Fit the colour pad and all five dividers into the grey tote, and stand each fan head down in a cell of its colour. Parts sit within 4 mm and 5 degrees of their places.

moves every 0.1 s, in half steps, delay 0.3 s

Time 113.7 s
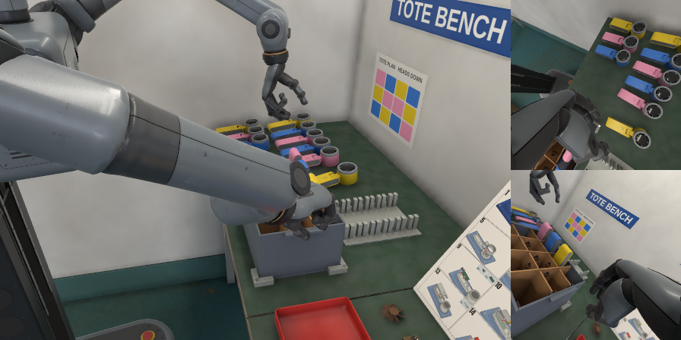C530 R524611387528594521573465559018t517529623i525564624m506564624r487541566e444521315 L524601504565575489568436464045t517484624i526423625m506423624r487460566e436511519

L500600581551548511500e524566498
L501596576548546511500e521570498
L500590572545542511500e517572500
L499580561538536509500e513566498
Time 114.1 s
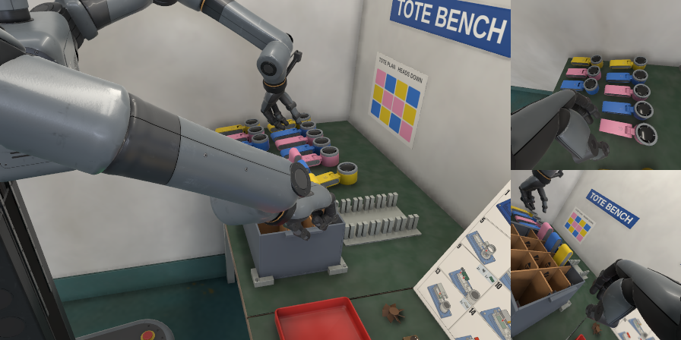C530 R524611387528594521573465559018t517529623i525564624m506564624r487541566e444521315 L524622523555583498552464422045t517484624i526423625m506423624r487460566e441526520

L499566550533530507500e507556498
L499548535524522504500e501544501
L499532524517516503500e503532500
L500518511
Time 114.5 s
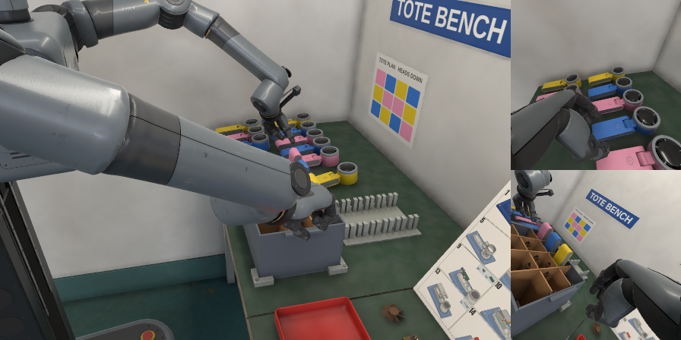C530 R524611387528594521573465559018t517529623i525564624m506564624r487541566e444521315 L524638536550586507532490406045t517484624i526423625m506423624r487460566e443539521

L500506503503502500500
hold
hold
L503514491500498500500
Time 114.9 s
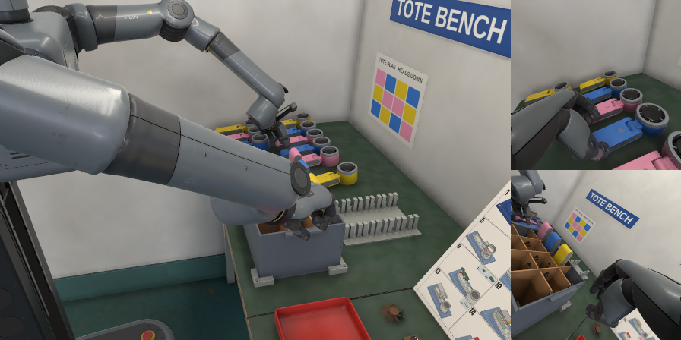C530 R524611387528594521573465559018t517529623i525564624m506564624r487541566e444521315 L524644540550586512523500403045t517484624i526423625m506423624r487460566e443543521

L504528484
L503534489500498500500
L501532496
L500520500
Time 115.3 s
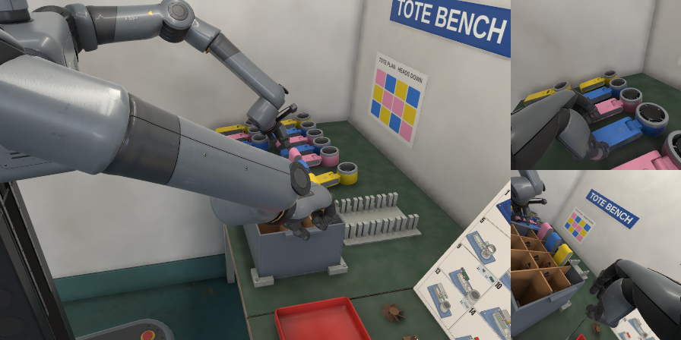C530 R524611387528594521573465559018t517529623i525564624m506564624r487541566e444521315 L524646539550586512523500403045t517484624i526423625m506423624r487460566e444546519

L500506500
L500500500
hold
Lt500497500i500504500m500502500
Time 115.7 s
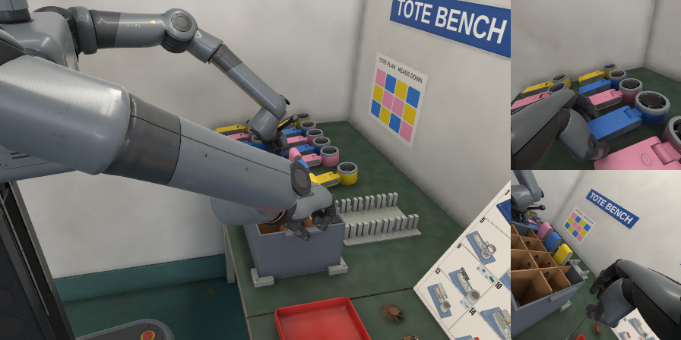C530 R524611387528594521573465559018t517529623i525564624m506564624r487541566e444521315 L524652538549586512524500403045t517484624i526423625m506423624r487460566e445550517

Lt500495500i499506500m500505500
Lt500495500
Lt500495500i499506500m500504501
Lt500501500i500501500m500505501
Lt501493499i500505499m500502499
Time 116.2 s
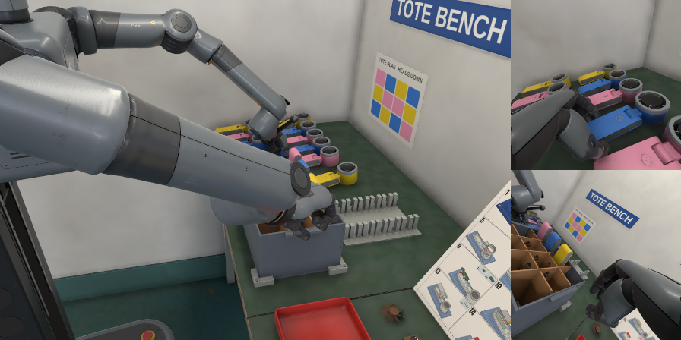C530 R524611387528594521573465559018t517529623i525564624m506564624r487541566e444521315 L524652538549586512524500403039t517481624i526426625m506426624r487460566e445550517

Lt502480496i499510498m500507497r500500498
Lt503468491i499515496m500511495r500500497
L500496500t503467489i499517495m500514495
L500474500t503466489i498519495m500515495r500500497
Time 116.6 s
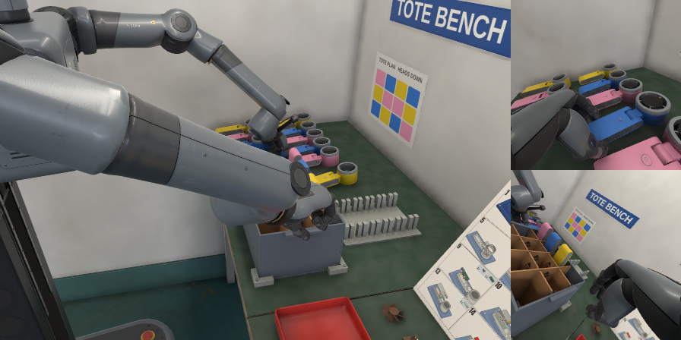C530 R524611387528594521573465559018t517529623i525564624m506564624r487541566e444521315 L524652538549586512524500403036t517481624i526428625m506429624r487460566e445550517

L499450499499500499500r500500497
L493434493486496492500m500516495
L488428483473492485500t505467489r500500497
L492428465457484481500
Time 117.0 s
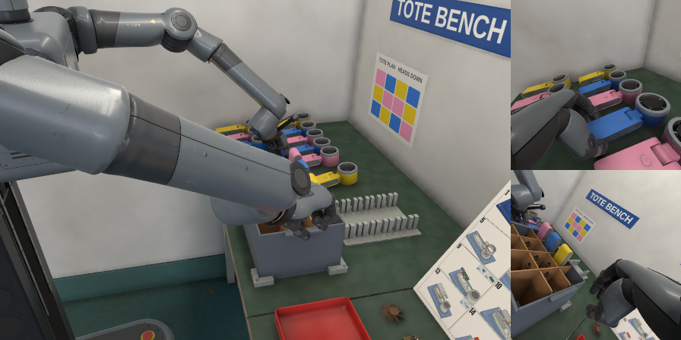C530 R524611387528594521573465559018t517529623i525564624m506564624r487541566e444521315 L524646538550586512524500403034t515479624i526429625m506429624r487460562e444545519

L499430446446478478500
L508430429436472480500r500499498
L514430414429468484500
L518430401426464487500
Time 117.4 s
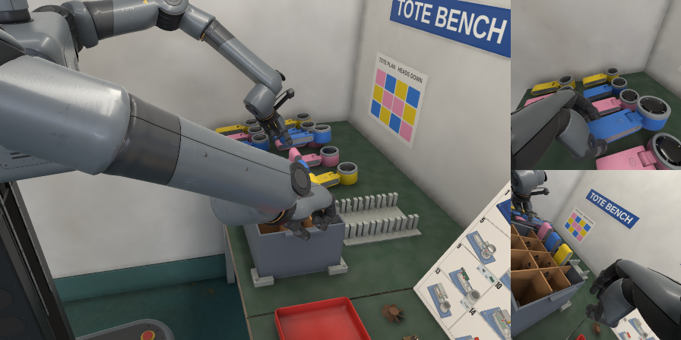C530 R524611387528594521573465559018t517529623i525564624m506564624r487541566e444521315 L523632532559581497531474409034t515479624i526429625m506429624r487460559e436533529

L521434395425462488500t505467489r500499499
L523438394424462493500
L524440389424462495500e496520507
L525442385425462497500e500520503
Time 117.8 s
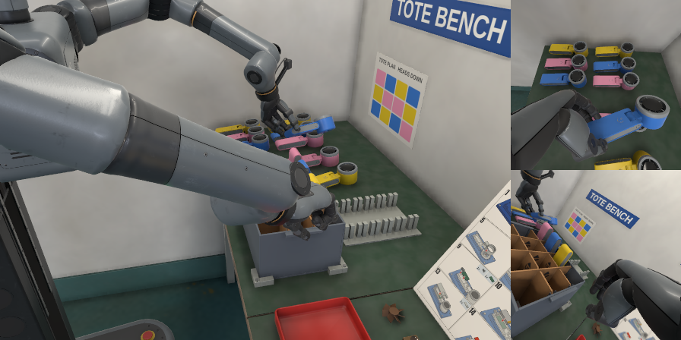C530 R524611387528594521573465559018t517529623i525564624m506564624r487541566e444521315 L527616512571565474544430445034t516479624i526428625m506429624r487459558e429532535

L524444381425462500500
L522444379426462501500
L521446378425462502500
L521448378427460504500
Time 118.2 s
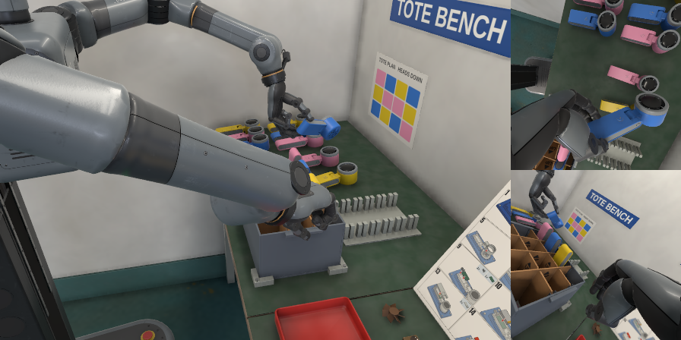C530 R524611387528594521573465559018t517529623i525564624m506564624r487541566e444521315 L533601484583543465550414512034t517479624i526428625m506429624r487458557e429537536

L520448377428458505500
L517448374429458507500
L511450371431456508500
L508454371432454509500
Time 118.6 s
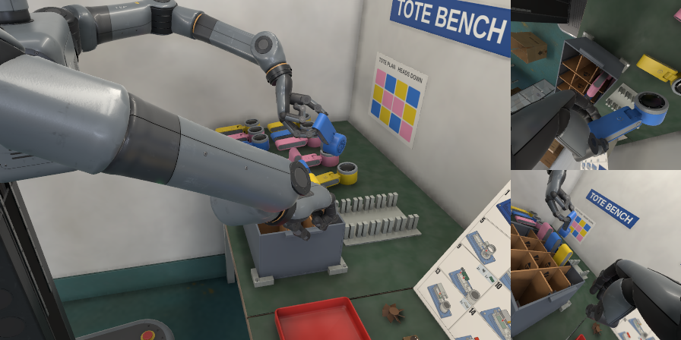C530 R524611387528594521573465559018t517529623i525564624m506564624r487541566e444521315 L538588459591529472540439568034t517479624i526428625m506429624r487458557e433545533

L503456371436452511500
L494466383448452513500
L487478401459454513500e541396400
L479500430476458516500
